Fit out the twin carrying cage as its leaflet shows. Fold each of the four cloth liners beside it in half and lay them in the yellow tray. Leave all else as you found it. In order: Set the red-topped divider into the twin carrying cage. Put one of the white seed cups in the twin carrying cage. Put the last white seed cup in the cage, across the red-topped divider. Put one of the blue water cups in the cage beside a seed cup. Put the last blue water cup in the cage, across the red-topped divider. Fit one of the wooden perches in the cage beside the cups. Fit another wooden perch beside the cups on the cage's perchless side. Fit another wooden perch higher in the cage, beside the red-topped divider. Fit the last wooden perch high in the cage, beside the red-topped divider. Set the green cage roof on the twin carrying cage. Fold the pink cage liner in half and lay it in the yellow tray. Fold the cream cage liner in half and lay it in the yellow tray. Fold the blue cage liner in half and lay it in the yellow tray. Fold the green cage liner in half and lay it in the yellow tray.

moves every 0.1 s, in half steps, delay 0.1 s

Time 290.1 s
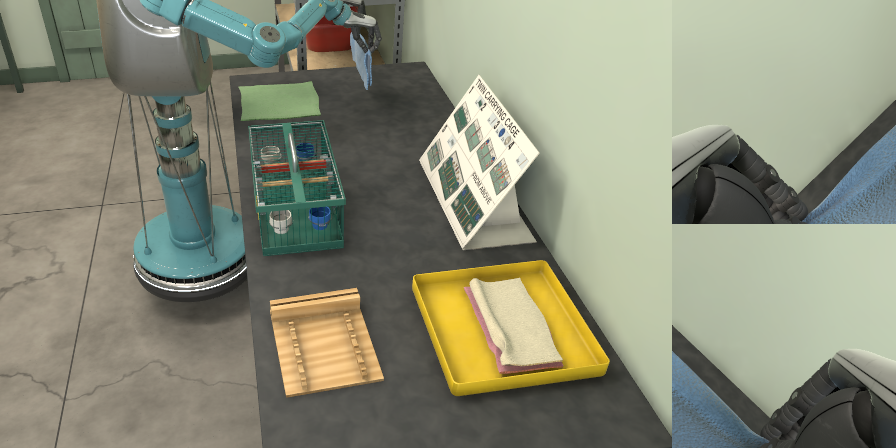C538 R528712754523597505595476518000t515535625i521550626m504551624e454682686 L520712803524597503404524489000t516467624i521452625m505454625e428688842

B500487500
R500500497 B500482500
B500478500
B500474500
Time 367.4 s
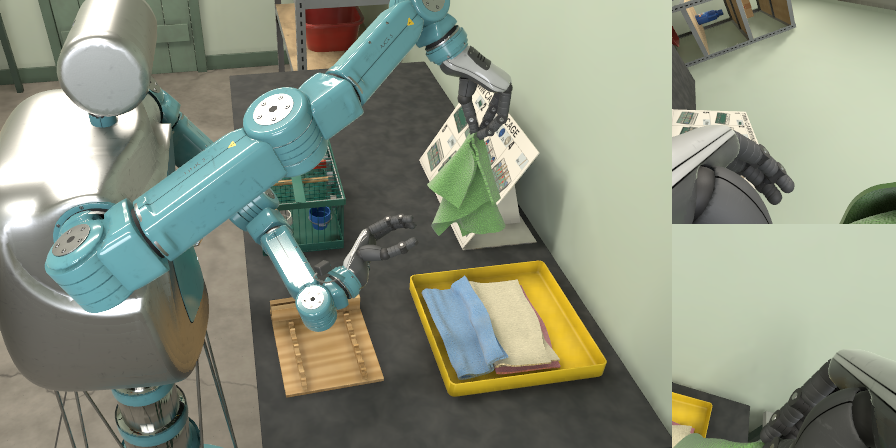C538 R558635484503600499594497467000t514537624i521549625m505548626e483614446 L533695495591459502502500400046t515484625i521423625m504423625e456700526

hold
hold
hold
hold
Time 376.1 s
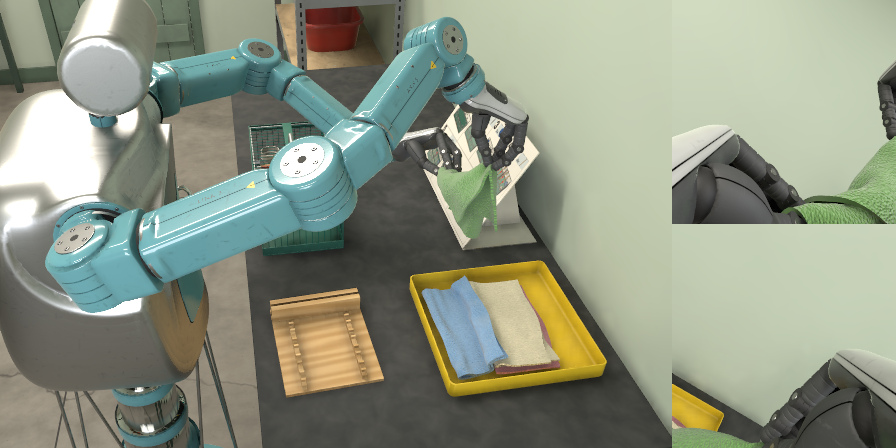C538 R563644475503600500600497495000t514537624i521549625m505548626e493620422 L553672512542532415418553480000t515463625i522450626m504450625e457649587

R504510493500492500500 L507480507529504511500
R504510493500492500500 L507478507529504511500
R503512494500492500500 L506476503529504511500
R503512494500492500500 L507478504529502511500
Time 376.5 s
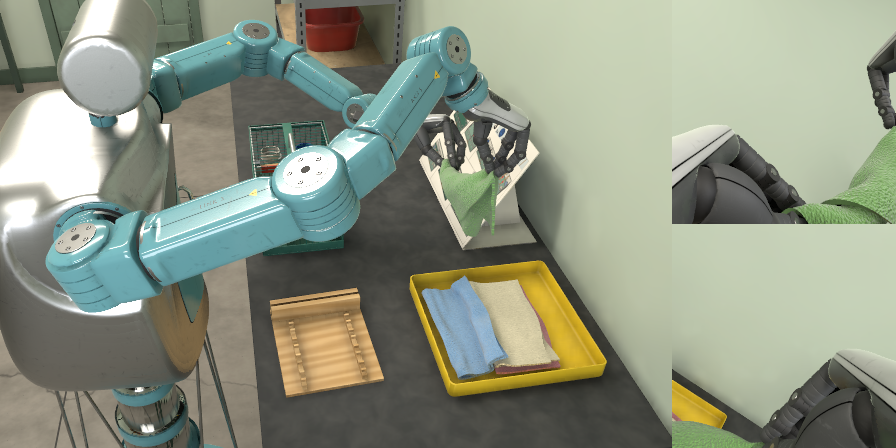C538 R564646474503600500600497500000t514537624i521549625m505548626e494622420 L554668513537550422414551492000t515463625i522450626m504450625e457642587

R503512494500494500500 L507478504529498511500
R504510493500494500500 L507478504529496511500
R503510494500492500500 L507476504528496512500
R503510494500492500500 L507478502529496513500
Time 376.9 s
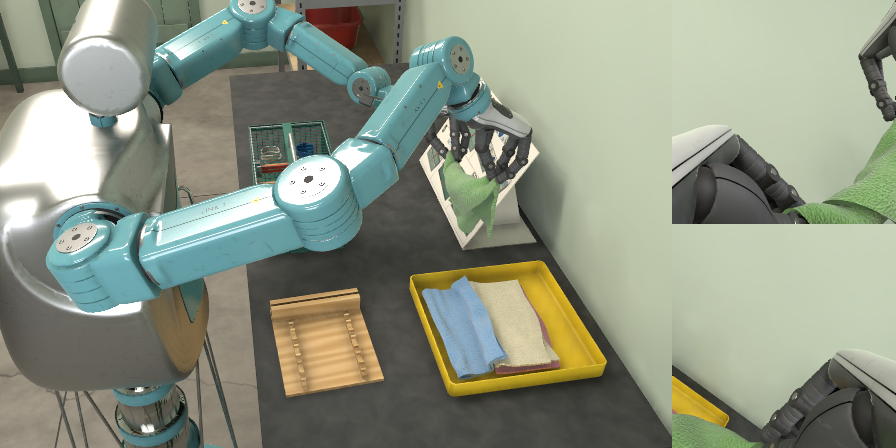C538 R564649473503600500600497506000t514537624i521549625m505548626e494624416 L555664515532570436410543503000t515463625i522450626m504450625e459619580

R504512496500494500500 L507478502529494513500
R503512494500494500500 L507478502528492512500
R503512494500492500500 L507478502525490512500
R503510494500492500500 L506478500525490512500
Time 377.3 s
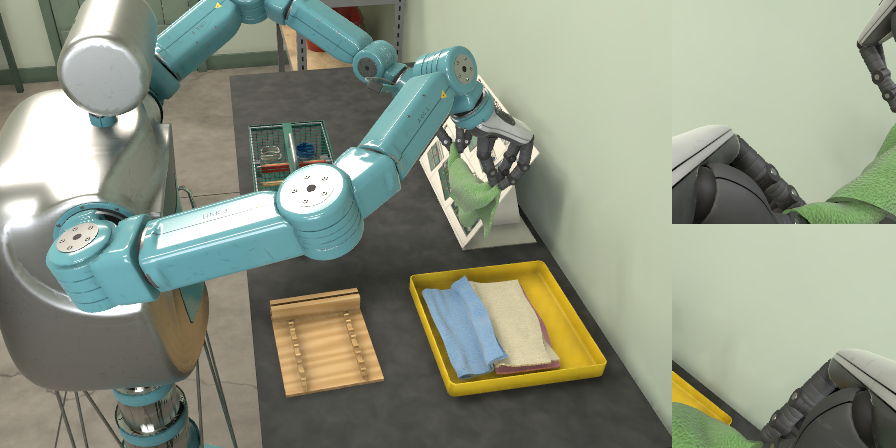C538 R565651472503600500599497511000t514537624i521549625m505548626e495626414 L556660516527584453406534506000t514463625i522450625m504450625e459604568

R503510497500494500500 L506478500525488512500e499456443
R503510497500496500500 L506480500522486512500e500468450
R502508496500496500500 L507480499521484510500e501476455
R502508496500496500500 L507480499521484510500e503482456
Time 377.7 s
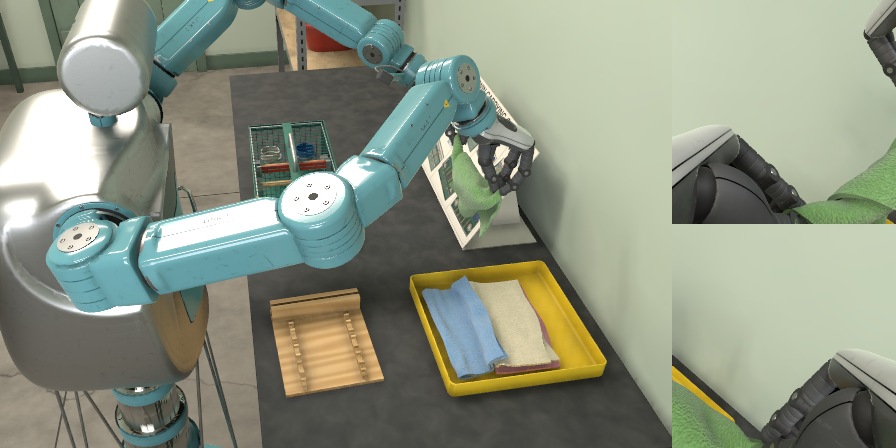C538 R566653471503600501599497515000t514537624i521549625m505548626e495627413 L557656517523592470403525502000t514463625i522450625m504450626e459597557

R503506497500496500500 L507480499521482510500e505488459
R501506499500496500500 L507482499519482512500e508496465
L507482499518484510500e512502469
R500502500500498500500 L506486500514488509500e511504476
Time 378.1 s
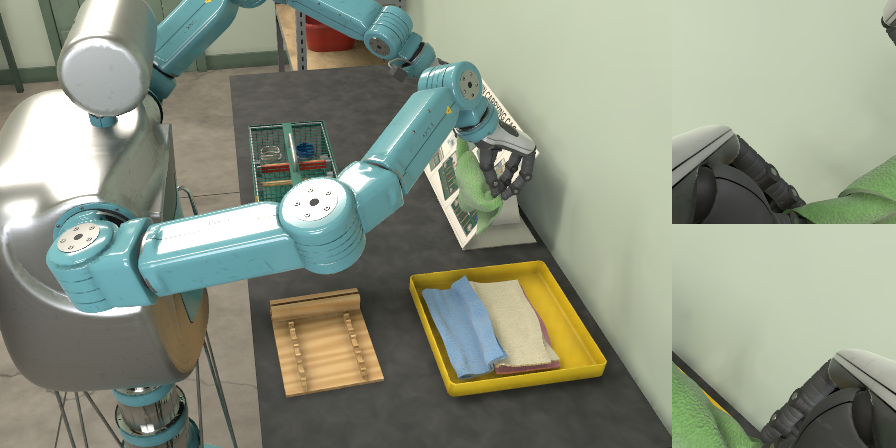C538 R566654470503600501598497517000t514537624i521549625m505548626e495628412 L559652517518597486402517492000t514463625i522451625m504450626e460596550

L503492500511490506500e509506483
L500496500e506504492
R500500500 Le503502497
hold
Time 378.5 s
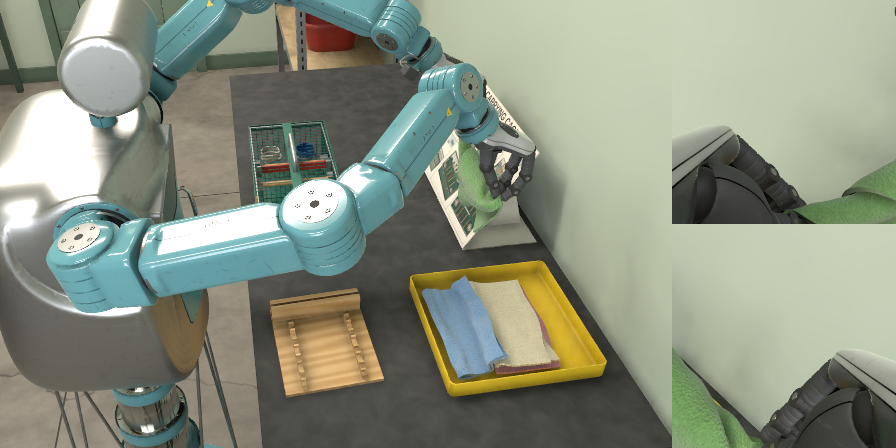C538 R566655470503600501598497518000t514537624i521549625m505548626e496628411 L559650517515599493402515487000t514463625i522451625m504450626e461596548

L500500500
hold
hold
hold
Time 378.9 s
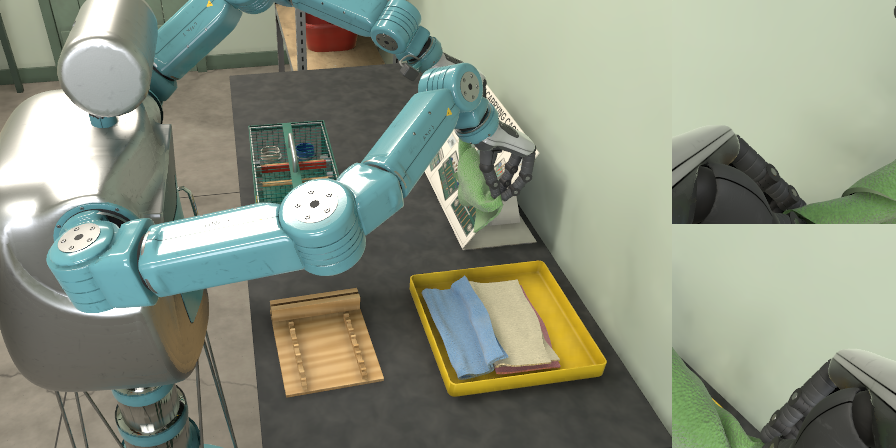C538 R566655470503600501598497518000t514537624i521549625m505548626e496628411 L559650517516599493402515488000t514463625i522451625m504450626e461596548

hold
hold
hold
hold
hold
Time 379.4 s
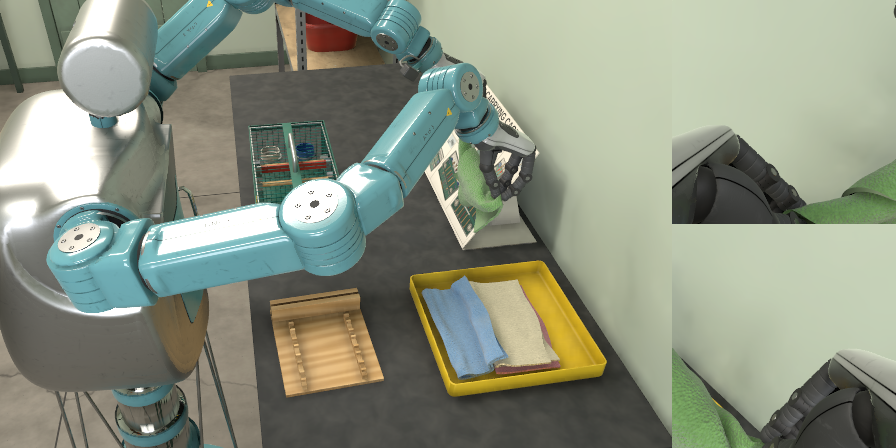C538 R566655470503600501598497518000t514537624i521549625m505548626e496628411 L559650517516599493402515488000t514463625i522451625m504450626e461596548

hold
Rt505533485i497479489m500489494
Rt503515494i499497498m499503498
Rt501489500i500519502m498523502
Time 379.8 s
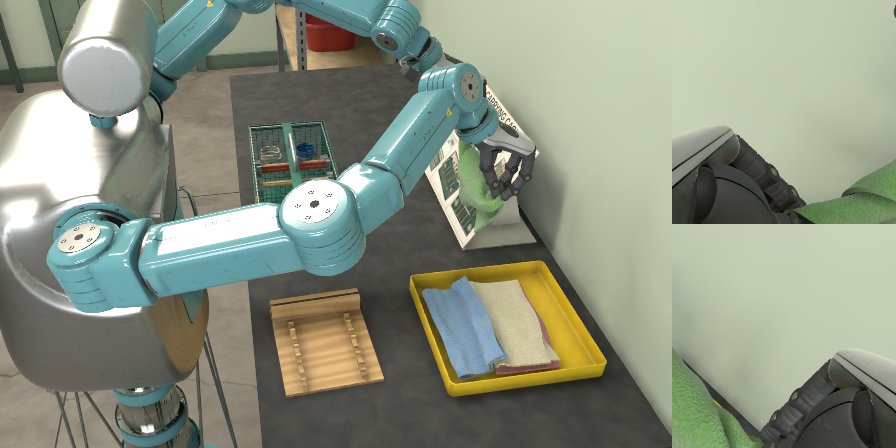C538 R566655470503600501598497518000t514538624i522550625m506550626e496628411 L559650517516599493402515488000t514463625i522451625m504450626e461596548

Rt501475501i500529500m499527501
Rt501472501i499527499m499520500
Rt500484500m500513498
Ri500505499
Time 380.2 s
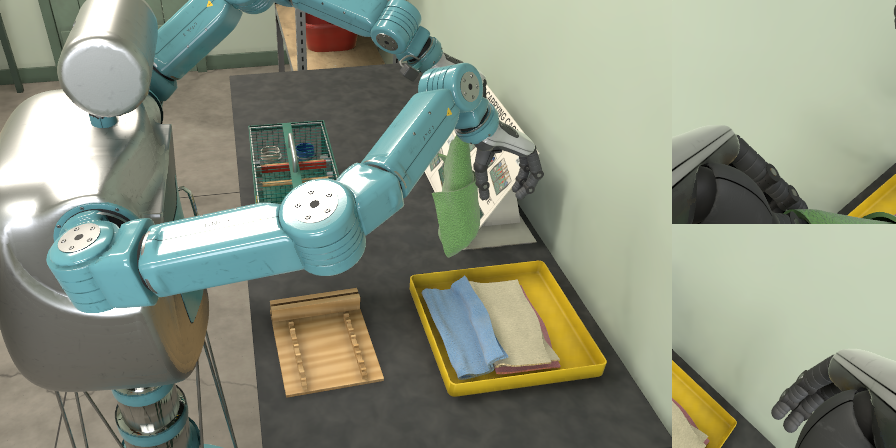C538 R566655470503600501598497518045t515516625i521577626m504575626e496628411 L559650517516599493402515488000t514463625i522451625m504450626e461596548

Rm500503500
Rm500501500
hold
Rt500501500
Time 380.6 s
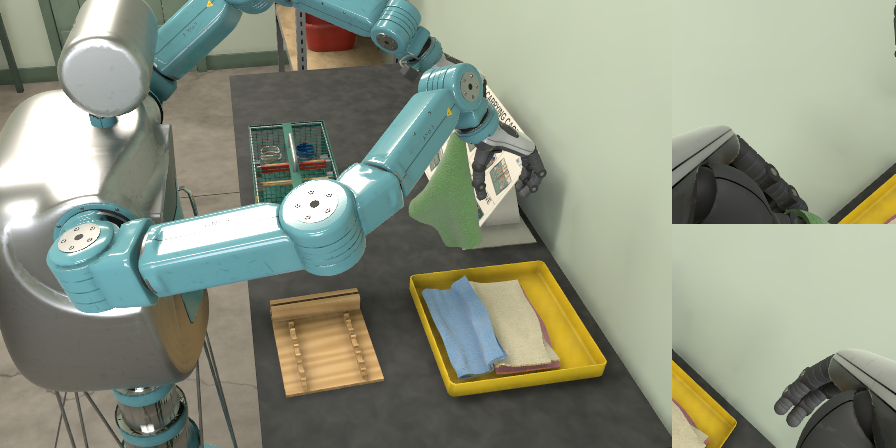C538 R566655470503600501598497518051t515514624i521579625m504579625e496628411 L559650517516599493402515488000t514463625i522451625m504450626e461596548

hold
hold
hold
R500500497
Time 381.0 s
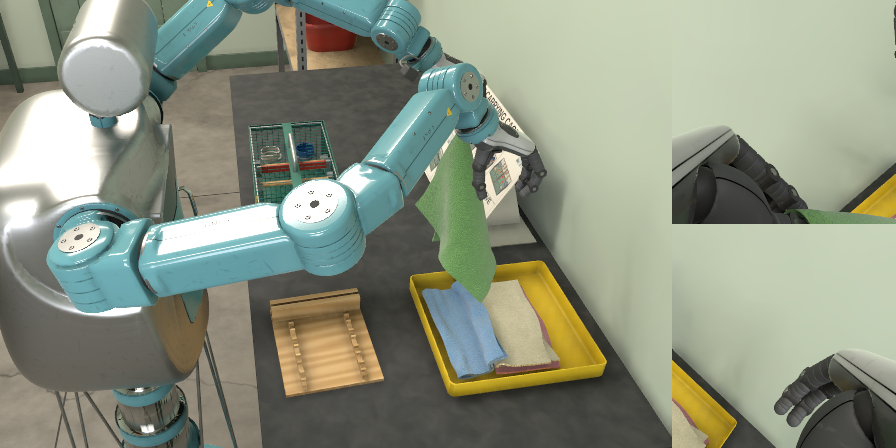C538 R566655470503600501598497518050t515514624i521579625m504580625e496628411 L559650517516599493402515488000t514463625i522451625m504450626e461596548

R502502493506500500500
R500508486513500499500
R502514476521500499500e500520448
R504520472528500498500e496528432
